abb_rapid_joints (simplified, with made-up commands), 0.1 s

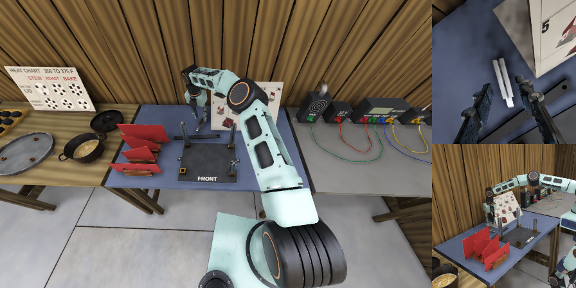R joints -18 75 45 46 -54 68 -118, 633 368 82, 13 -3 -99, -17 -99 1, 44. Torso joints 400. Head 11 54. Camera -8 149 727, 58 11 -81, 19 -98 0
MoveAbsJ [-17.5,74.8,45.3,46.4,-53.6,68.4,-117.7], v10, fine, tool0;
g_MoveTo 43.9;
Set_torso [400.3];
Set_head [11.0,54.1];

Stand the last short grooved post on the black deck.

MoveAbsJ [-17.4,76.2,45.3,46.7,-54.6,67.0,-117.0], v150, fine, tool0;
